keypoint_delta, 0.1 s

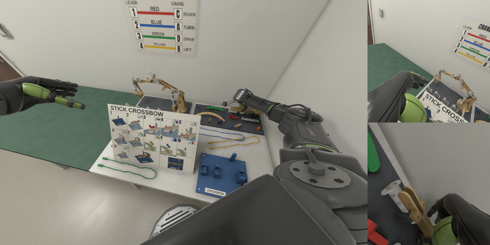R 426 569 612, 56 82 -14, 22 1 98, 24, tips 15 19 124, 15 74 125, 6 43 75, -10 41 66, -21 39 59. L -312 215 291, 61 62 49, 63 -1 -78, 96, tips 15 12 123, 21 -106 124, 4 -106 125, -13 -107 122, -28 -104 102. Base. Head -24 49. Camera 624, 0 75 66, 100 0 0

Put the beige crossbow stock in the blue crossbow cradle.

R500500500502500506500499496t500506500i500496500m500501499r500500500l500500500 L500500500500500500500500500r500500500 B500500500
